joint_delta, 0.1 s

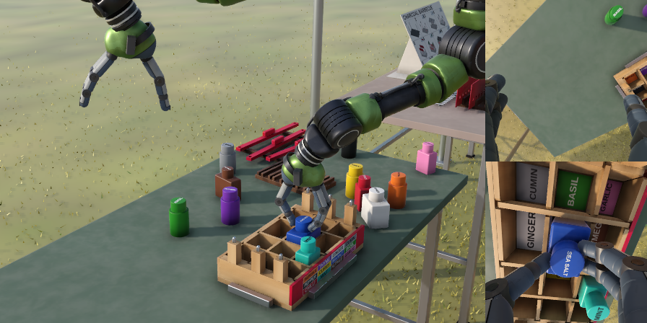R joints -36 -6 84 -34 -55 -118, 410 -38 873, -3 1 -100, -98 20 3, 27, tips 0 -22 145, 12 21 146, -12 21 146. L joints -8 61 30 20 -115 32, 736 88 1164, 17 -2 -99, -92 -36 -15, 126, tips 0 75 145, 12 -74 147, -12 -74 147. Torso joints 841. Base. Camera 310 1200 1529, 17 -91 -39, -98 -18 -1

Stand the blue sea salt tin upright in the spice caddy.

R501500501501500499487t500499500i500501500m500501500 L500501498500501500500 B500500500
